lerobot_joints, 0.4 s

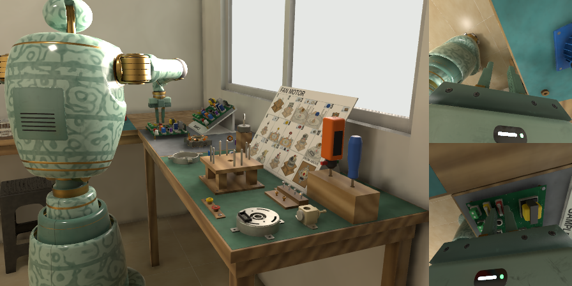R joints 101 18 -105 59 -110 91 -16, 634 -149 48, 0 0 -100, 49 -87 0, 17. L joints 91 60 -83 123 120 -111 -1, 434 254 95, 0 0 -100, 99 -17 0, 32. Torso joints 238. Base. Camera -1163 -739 389, 96 16 -24, 17 -99 -1
{"right_j1.pos": 101.0, "right_j2.pos": 17.8, "right_j3.pos": -104.6, "right_j4.pos": 59.1, "right_j5.pos": -110.1, "right_j6.pos": 91.2, "right_j7.pos": -15.5, "right_grip.pos": 15, "left_j1.pos": 90.9, "left_j2.pos": 59.6, "left_j3.pos": -82.8, "left_j4.pos": 123.0, "left_j5.pos": 119.7, "left_j6.pos": -111.0, "left_j7.pos": -0.6, "left_grip.pos": 29, "t1.pos": 237.8, "forward.pos": 0.0, "left.pos": 0.0, "turn_left.pos": 0.0}

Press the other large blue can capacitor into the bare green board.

{"right_j1.pos": 105.8, "right_j2.pos": 28.7, "right_j3.pos": -104.7, "right_j4.pos": 77.5, "right_j5.pos": -111.9, "right_j6.pos": 93.1, "right_j7.pos": -5.8, "right_grip.pos": 15, "left_j1.pos": 90.8, "left_j2.pos": 59.6, "left_j3.pos": -82.8, "left_j4.pos": 122.9, "left_j5.pos": 119.7, "left_j6.pos": -111.0, "left_j7.pos": -0.7, "left_grip.pos": 29, "t1.pos": 237.8, "forward.pos": 0.0, "left.pos": 0.0, "turn_left.pos": 0.0}
